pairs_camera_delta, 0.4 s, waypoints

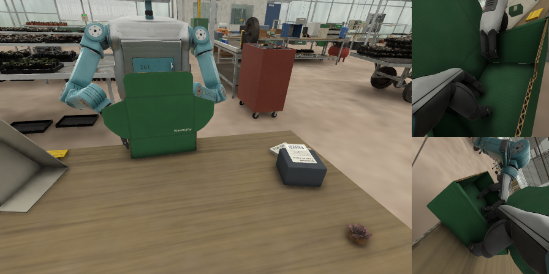R -269 29 807, 9 96 28, 97 -15 21, 34, tips 16 22 124, 21 71 125, 4 71 125. L -132 16 873, -17 85 50, 26 -45 85, 34, tips 15 -22 124, 21 -71 125, 4 -71 125. Base. Camera 1287, 3 -87 -49

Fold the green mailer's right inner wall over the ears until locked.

R: position x=+0 y=+6 z=+6 rotation rx=+0.0 ry=+0.0 rz=-0.1 grip=-24 thumb thumb_x=+1 thumb_y=+10 thumb_z=-2 index index_x=-1 index_y=-6 index_z=-1 middle middle_x=+0 middle_y=-3 middle_z=-1 | L: position x=+0 y=+1 z=+1 rotation rx=+0.9 ry=+0.3 rz=+0.2 grip=+1 thumb thumb_x=+0 thumb_y=+0 thumb_z=+0 index index_x=+0 index_y=+0 index_z=+0 middle middle_x=+0 middle_y=-2 middle_z=+1 | base forward=+0 left=+0 turn_left=+0.0
